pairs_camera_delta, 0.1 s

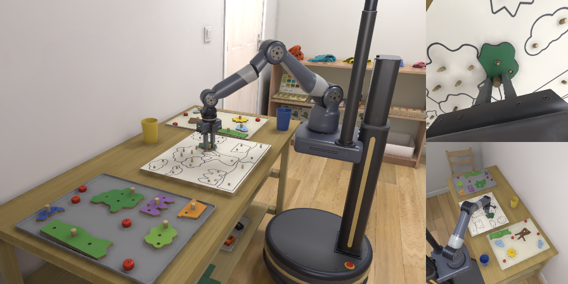R -17 15 1467, 0 92 39, 78 -24 57, 25. Base. Camera 1449, 1 -92 -39

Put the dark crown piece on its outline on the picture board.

position x=+0 y=+0 z=+0 rotation rx=+0.0 ry=+0.0 rz=+0.1 grip=+1 | base forward=+0 left=+0 turn_left=+0.0
